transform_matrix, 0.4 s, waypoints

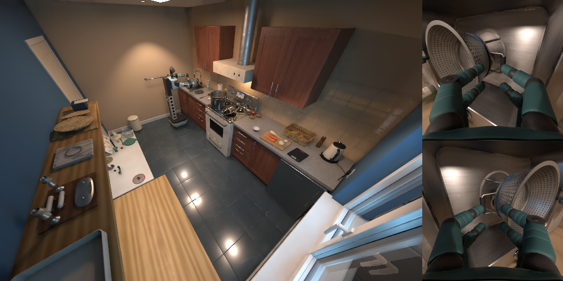R 602 -51 100, 1 51 -86, 0 86 51, 26, tips 19 -21 131, 19 21 131, -19 21 131, -19 -21 131. L 603 255 100, 0 -51 -86, 1 86 -51, 26, tips 19 21 131, 19 -21 131, -19 -21 131, -19 21 131. Base. Camera -1083 -3129 1330, 43 62 -66, 82 -58 0
right matrix: -1.000 0.002 0.014 0.602 0.009 0.858 0.514 -0.051 -0.010 0.514 -0.858 0.100; gripper: 0.026; thumb: 0.019 -0.021 0.131; index: 0.019 0.021 0.131; middle: -0.019 0.021 0.131; ring: -0.019 -0.021 0.131
left matrix: -1.000 0.005 0.003 0.603 0.003 0.861 -0.509 0.255 -0.005 -0.509 -0.861 0.100; gripper: 0.026; thumb: 0.019 0.021 0.131; index: 0.019 -0.021 0.131; middle: -0.019 -0.021 0.131; ring: -0.019 0.021 0.131
base: 0.000 0.000 0.000

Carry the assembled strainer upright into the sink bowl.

right matrix: -1.000 0.002 0.006 0.545 0.005 0.856 0.516 -0.050 -0.004 0.517 -0.856 0.145; gripper: 0.024; index: 0.019 0.020 0.131; ring: -0.019 -0.020 0.131
left matrix: -1.000 0.006 -0.002 0.547 0.006 0.858 -0.513 0.255 -0.001 -0.513 -0.858 0.146; gripper: 0.024; index: 0.019 -0.020 0.131; middle: -0.019 -0.020 0.131; ring: -0.019 0.020 0.131
